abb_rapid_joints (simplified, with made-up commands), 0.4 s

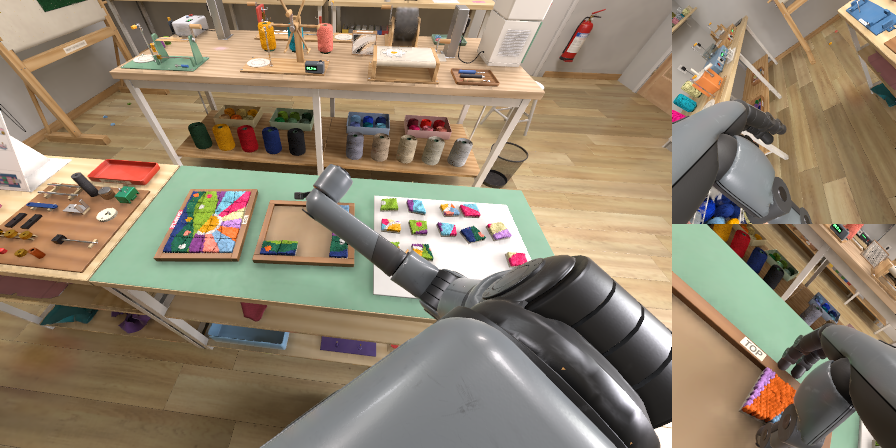R joints 14 24 -16 93 -1 -75 50, 610 -308 35, 0 0 -100, 88 -47 0, 66, tips 17 6 124, 27 87 125, 6 89 125, -13 40 66. L joints -13 107 14 123 68 -89 102, 483 477 309, 0 1 -100, -39 -92 0, 96, tips 17 13 122, 29 -106 123, 6 -107 125, -18 -107 121. Torso joints 682. Base. Head -31 50. Camera 116 -40 632, 54 -33 -77, -52 -85 0
T_ROB_R: MoveAbsJ [13.8,23.6,-15.9,93.4,-0.8,-74.8,49.7], v10, fine, tool0;
T_ROB_R: g_MoveTo 65.7;
T_ROB_R: Set_thumb [17.0,6.1,123.7];
T_ROB_R: Set_index [27.3,87.3,124.7];
T_ROB_R: Set_middle [5.6,89.3,124.6];
T_ROB_R: Set_ring [-13.1,40.1,66.0];
T_ROB_L: MoveAbsJ [-13.5,106.8,14.0,122.8,67.8,-88.8,102.1], v10, fine, tool0;
T_ROB_L: g_MoveTo 96.0;
T_ROB_L: Set_thumb [16.9,12.7,121.9];
T_ROB_L: Set_index [29.1,-106.1,123.5];
T_ROB_L: Set_middle [5.6,-107.0,124.6];
T_ROB_L: Set_ring [-17.9,-106.5,121.2];
Set_torso [682.1];
Set_base [0.0,0.0,0.0];
Set_head [-31.3,50.4];

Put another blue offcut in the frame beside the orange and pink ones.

T_ROB_R: MoveAbsJ [13.6,24.4,-14.5,96.3,0.3,-77.2,48.4], v50, fine, tool0;
T_ROB_R: g_MoveTo 65.0;
T_ROB_R: Set_thumb [17.2,6.2,123.7];
T_ROB_R: Set_index [27.7,87.3,124.7];
T_ROB_R: Set_middle [5.6,86.9,124.6];
T_ROB_R: Set_ring [-13.3,40.4,65.9];
T_ROB_L: MoveAbsJ [-13.5,106.7,14.0,122.9,67.7,-88.9,102.1], v10, fine, tool0;
T_ROB_L: Set_ring [-18.0,-107.0,121.0];
